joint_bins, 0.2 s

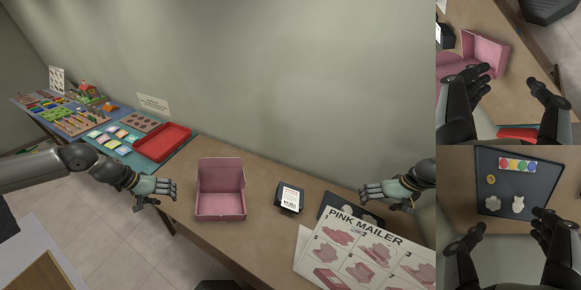R joints 118 84 -130 79 -73 3 21, 429 -661 161, 7 -5 -100, 44 90 -1, 81, tips 0 -50 145, 23 49 147, 0 49 146, -23 49 147. L joints 99 72 -111 126 -52 8 66, 432 208 197, 9 -49 -87, -18 85 -50, 65, tips 0 42 145, 23 -40 146, 0 -40 146, -23 -41 146. Torso joints 802. Base. Head 0 41. Camera 138 -2 737, 75 0 -66, 0 -100 0

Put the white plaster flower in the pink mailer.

102 110 132 96 134 152 78 170 128 128 128 128 128 128 128 129 128 128 128 128 129 128 127 128 128 128 128 132 128 128 128 128 128 128 128 128 128 128 128 128 128 128 128 128 128 128
